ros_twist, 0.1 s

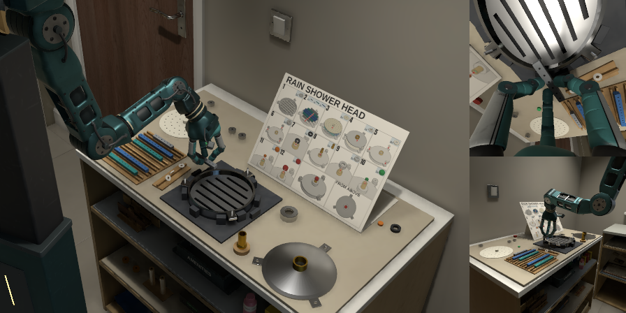R 442 -199 97, 12 -4 -99, -15 99 -6, 15, tips 0 -15 151, 17 10 152, -11 7 152. Base. Camera -820 -784 1171, 74 29 -61, 39 -92 3

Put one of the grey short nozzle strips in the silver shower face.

twist: {linear: {x: -0.004, y: -0.224, z: 0.017}, angular: {x: -0.05, y: -0.13, z: 0.01}}
gripper: {position: 0.000}
thumb: {thumb_x: 0.000, thumb_y: 0.000, thumb_z: 0.000}
index: {index_x: 0.000, index_y: 0.000, index_z: 0.000}
middle: {middle_x: 0.000, middle_y: 0.000, middle_z: 0.000}
cmd_vel: {linear: {x: 0.000, y: 0.000}, angular: {z: 0.00}}
